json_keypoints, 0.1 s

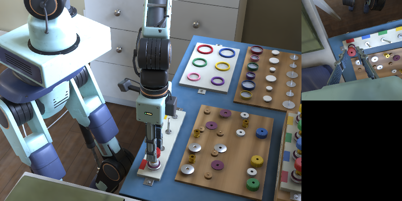R 450 -62 79, 1 0 -100, -39 92 0, 34. Base. Camera 949 -699 873, -49 61 -62, 78 63 0
{"arm": {"points": [449.3, -62.2, 199.3, 460.3, -87.1, 79.4, 439.5, -37.2, 79.3]}, "base": [0.0, 0.0, 0.000]}

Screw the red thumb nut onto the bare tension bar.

{"arm": {"points": [447.9, -62.2, 197.3, 466.2, -89.7, 77.4, 430.7, -34.3, 77.3]}, "base": [-0.2, -0.1, 0.000]}
